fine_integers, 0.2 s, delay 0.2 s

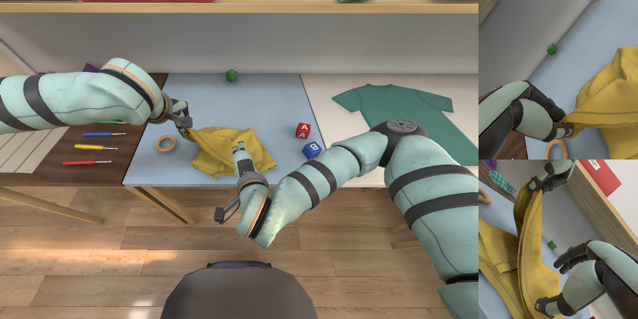R 464 -3 66, 52 1 -85, 84 18 52, 49, tips 13 9 104, 18 70 105, 4 71 105. L 534 146 124, 0 -1 -100, -100 8 0, 0, tips 12 -29 106, 17 -42 105, 2 -41 106. Base. Head 0 40. Camera 231 1 448, 54 0 -84, 0 -100 0
46393,-287,6636,17121,20627,4929,4945,1259,852,10410,1764,7049,10532,350,7065,10524,53442,14565,12395,21300,-23034,80,0,1172,-2881,10556,1663,-4167,10527,171,-4084,10614,0,0,0,3,6998

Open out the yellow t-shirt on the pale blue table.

46228,-107,4500,16484,19867,5693,5001,1270,834,10409,1763,7129,10520,325,7079,10539,53433,14547,12431,21303,-23038,82,0,1452,-5370,9566,1627,-2614,9848,423,-3274,10202,-3,0,0,17,6985
